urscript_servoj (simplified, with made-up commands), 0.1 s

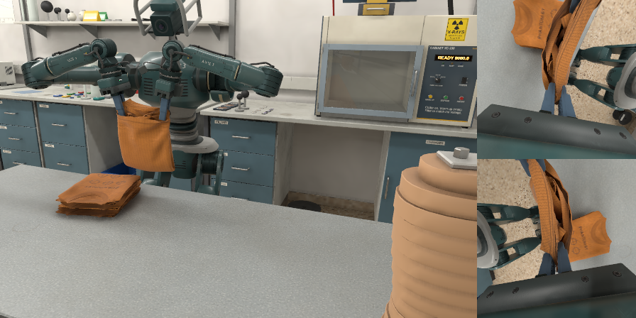R joints 91 34 -71 116 104 -96 -2, 355 -61 1088, -5 21 -98, 100 -4 -6, 6. L joints 92 38 -72 117 106 -94 -6, 357 80 1088, -6 -22 -97, -100 -3 6, 8. Torso joints 411. Base. Camera 1454 501 1302, -94 -15 -29, -16 99 2
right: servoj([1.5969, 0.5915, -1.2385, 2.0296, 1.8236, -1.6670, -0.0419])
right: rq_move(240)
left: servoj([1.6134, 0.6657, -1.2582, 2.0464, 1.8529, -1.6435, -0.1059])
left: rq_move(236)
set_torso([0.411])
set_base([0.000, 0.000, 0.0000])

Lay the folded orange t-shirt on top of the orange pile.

right: servoj([1.5975, 0.5894, -1.2388, 2.0287, 1.8230, -1.6672, -0.0424])
right: rq_move(245)
left: servoj([1.6129, 0.6685, -1.2575, 2.0480, 1.8525, -1.6427, -0.1056])
left: rq_move(241)
set_base([-0.004, -0.030, 0.0133])
